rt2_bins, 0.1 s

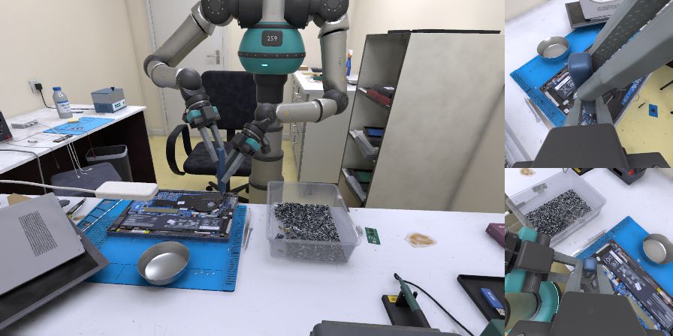R 354 -135 173, 41 41 -81, 70 -71 0, 19. L 354 -128 107, 50 -52 -69, -71 -70 1, 19. Camera 992 -1 472, -89 -6 -46, -7 100 1

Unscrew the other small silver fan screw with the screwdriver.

0 128 128 128 128 128 128 251 128 128 128 128 128 128 255
